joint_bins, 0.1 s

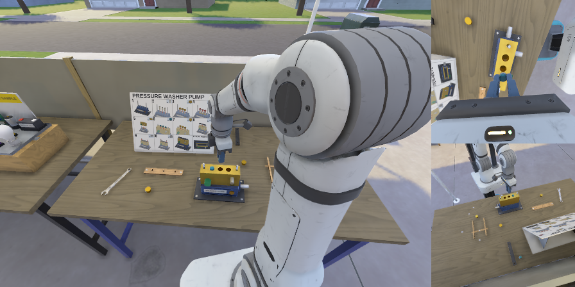R joints -5 4 122 0 54 93, 444 34 222, 0 0 -100, -100 -4 0, 16. Torso joints 465. Base. Camera 5 135 703, 73 -13 -67, -18 -98 0

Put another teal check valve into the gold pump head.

128 130 130 128 123 116 22 128 128 128 128
